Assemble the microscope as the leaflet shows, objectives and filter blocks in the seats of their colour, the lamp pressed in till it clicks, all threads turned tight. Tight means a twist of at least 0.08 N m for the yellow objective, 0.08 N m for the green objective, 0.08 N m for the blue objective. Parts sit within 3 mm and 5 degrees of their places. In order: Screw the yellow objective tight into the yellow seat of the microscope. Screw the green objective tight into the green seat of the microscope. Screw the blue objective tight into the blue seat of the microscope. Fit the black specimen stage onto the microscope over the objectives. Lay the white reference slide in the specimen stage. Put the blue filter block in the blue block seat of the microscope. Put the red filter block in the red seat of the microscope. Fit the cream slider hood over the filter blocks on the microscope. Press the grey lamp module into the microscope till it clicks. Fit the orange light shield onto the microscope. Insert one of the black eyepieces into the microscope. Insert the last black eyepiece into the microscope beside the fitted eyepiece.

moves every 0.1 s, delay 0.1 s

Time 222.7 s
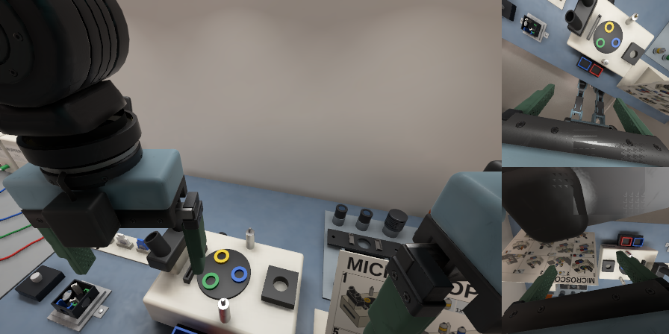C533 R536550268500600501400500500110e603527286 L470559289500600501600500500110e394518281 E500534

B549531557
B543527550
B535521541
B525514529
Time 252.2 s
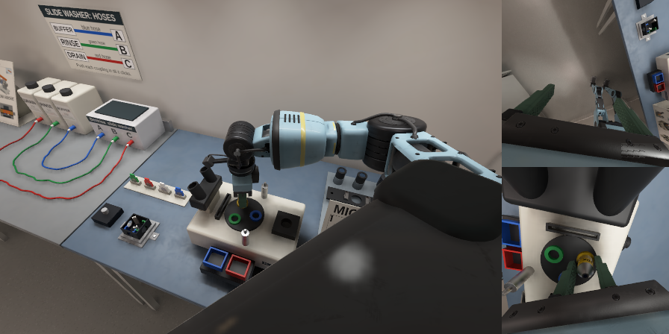C544 R493638357500600501472499596034e568572341 L387568255500600501585500553110e365540186 E468544

R500500500500446500500
R500499501500446500500
R500500500500446499500
R500500500500446500500
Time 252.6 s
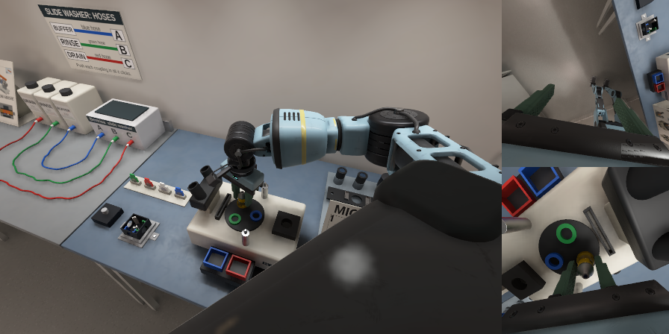C544 R493638357500600501411500546034e567569341 L387568254500600501585500553110e365540185 E468544

R500500500500446500500
R500500500500446500500
R500500500500448500500
R500500500501456500500
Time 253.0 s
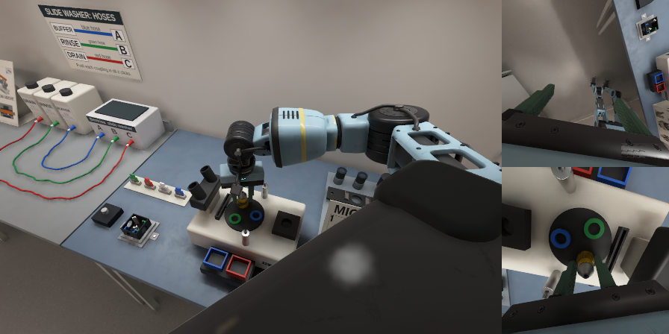C544 R493638357500600500405500468034e567568342 L387568254500600501585500553110e365540185 E468544

R500500500501467500500
R500500500500481500500
hold
hold
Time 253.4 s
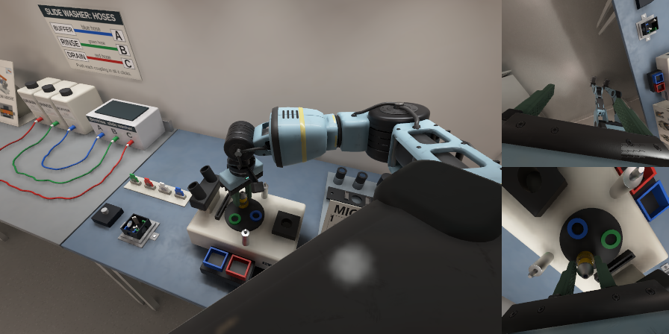C544 R493638357500600501426500433034e567567342 L387568254500600501585500553110e365540185 E468544

hold
R500500500500513500483
R500500500500527500500e499499500
R500500499500540500500
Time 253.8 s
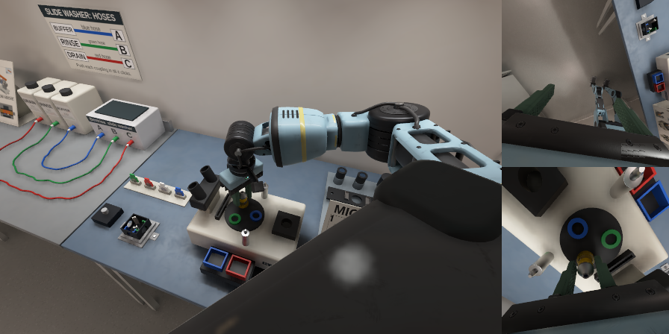C544 R493638357500600501421500438030e567568342 L387568254500600501585500553110e365540185 E468544

R500500500500549500500
R500500500499553500500
R500500500499554500500
R500500500500554500500
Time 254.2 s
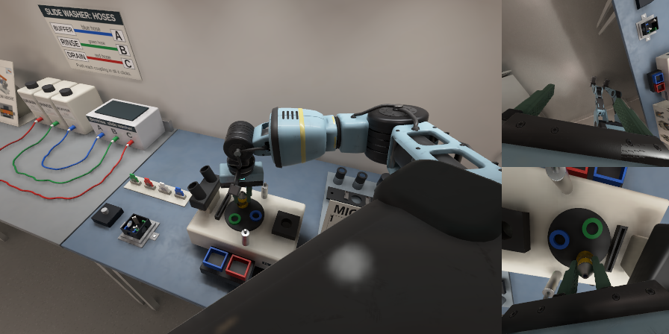C544 R493638357500600501400500502025e567569342 L387568255500600501585500553110e365540185 E468544

R500500500500554500500
R500500500500554500500
R500500500500554501500e501502499
R500500500500554501500
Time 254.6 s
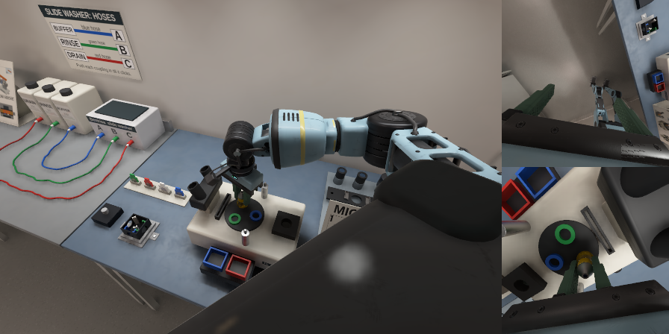C544 R493638357500600501440499580025e567571341 L387568255500600501585500553110e365540185 E468544

R500500500500554500500
R500500500500554501500
R500500500500554501500
R500500500500554500500
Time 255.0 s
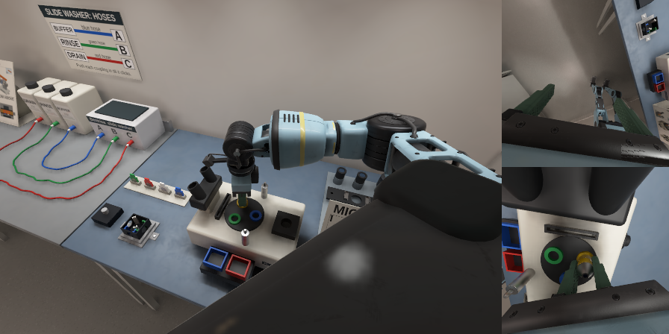C544 R493638357500600501516499599025e568574340 L387568255500600501585500553110e365540186 E468544

R500500500500554500500
R500500500500554501500e501503499
R500500500500554501500
R500500500500554500500
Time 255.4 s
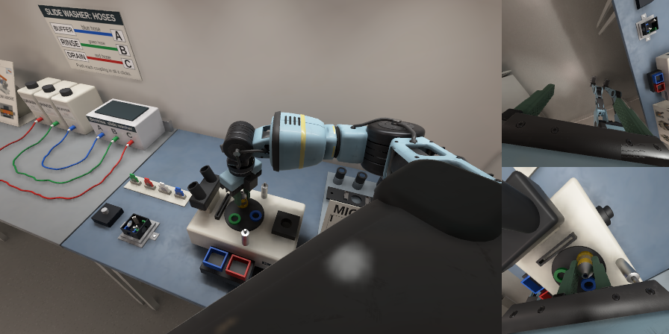C544 R493638357500600501582499557025e568576340 L387568255500600501585500553110e365540186 E468544

R500500500500554500500
R500500500500554501500
R500500500500554501500
R500499500500554501500
